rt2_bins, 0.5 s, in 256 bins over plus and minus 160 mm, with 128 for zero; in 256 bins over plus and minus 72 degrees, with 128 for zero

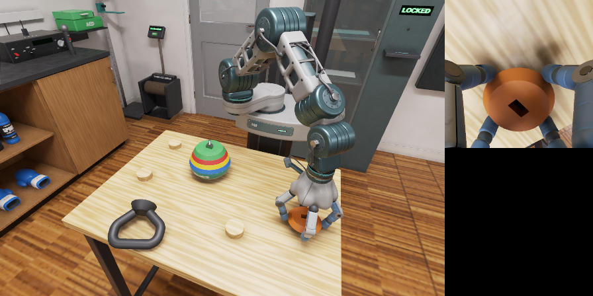R 509 229 25, 0 0 -100, -15 99 0, 83, tips 0 -51 157, 50 0 157, 0 52 157, -52 0 157. Base. Camera 982 180 558, -76 -31 -58, -38 92 0

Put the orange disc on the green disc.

0 128 128 129 128 128 128 146 128 128 128 128 128 128 128 128 128 128 128 128 128 128 128
